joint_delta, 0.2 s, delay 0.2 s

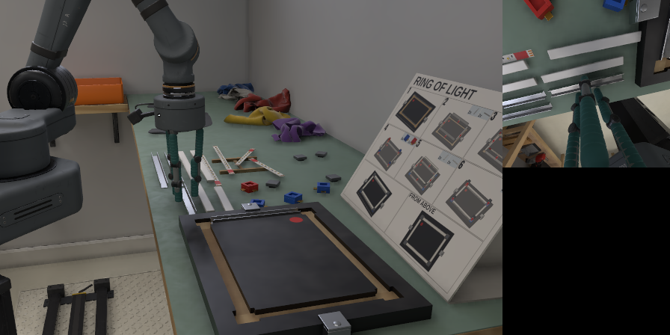R joints -26 83 15 134 -9 36 -51, 344 -147 26, 0 0 -100, -26 -97 0, 33. Torso joints 716. Base. Camera -425 -749 381, 83 47 -30, 50 -87 0

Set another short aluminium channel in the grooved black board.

R499501508502503487504500 B500500500
